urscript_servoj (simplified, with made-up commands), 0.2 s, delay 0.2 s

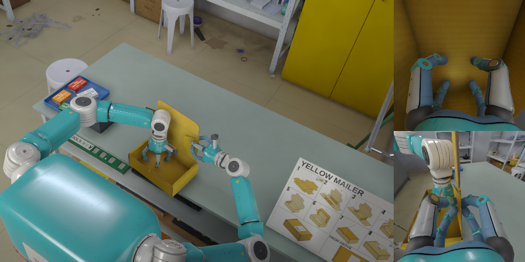R joints 49 43 -34 95 -67 45 -92, 531 -69 974, 20 96 -21, 64 -29 -71, 10, tips 0 -13 118, 10 0 117, 0 11 117, -12 0 118. L joints 81 28 -72 78 -93 90 -77, 483 74 818, -11 1 -99, -78 -62 8, 58, tips 0 35 123, 37 0 123, 0 -36 123, -36 0 123. Torso joints 365. Base. Camera -315 -502 2072, 61 31 -73, 53 -84 9
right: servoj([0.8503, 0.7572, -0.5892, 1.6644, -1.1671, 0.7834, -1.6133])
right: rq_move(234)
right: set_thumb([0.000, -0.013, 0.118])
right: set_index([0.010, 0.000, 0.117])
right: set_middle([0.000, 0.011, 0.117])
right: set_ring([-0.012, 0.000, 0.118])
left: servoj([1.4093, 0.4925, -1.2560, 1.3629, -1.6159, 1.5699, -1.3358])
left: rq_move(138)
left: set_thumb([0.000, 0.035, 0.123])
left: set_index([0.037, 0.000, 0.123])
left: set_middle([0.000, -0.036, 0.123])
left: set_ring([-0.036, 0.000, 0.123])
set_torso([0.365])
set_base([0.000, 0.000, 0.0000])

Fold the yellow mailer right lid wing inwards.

right: servoj([0.8548, 0.7497, -0.5936, 1.6609, -1.1707, 0.7775, -1.6114])
right: rq_move(215)
right: set_thumb([0.000, -0.019, 0.119])
right: set_index([0.015, 0.000, 0.118])
right: set_middle([0.000, 0.016, 0.119])
right: set_ring([-0.017, 0.000, 0.118])
left: servoj([1.3977, 0.4798, -1.2648, 1.3390, -1.6092, 1.5706, -1.3562])
left: rq_move(126)
left: set_index([0.041, 0.000, 0.125])
left: set_middle([0.000, -0.042, 0.125])
set_base([0.000, 0.000, 0.0001])
